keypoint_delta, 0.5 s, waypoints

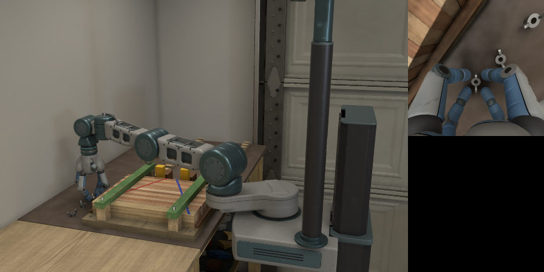R -422 655 1534, 0 100 0, -92 0 38, 34, tips 0 -27 156, 27 0 157, 0 27 157, -26 0 157. Base. Camera 679, 0 27 96, 100 1 0

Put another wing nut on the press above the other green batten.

R500509500487500505512499495t500506500i494500499m500493499r505500499 B500500500
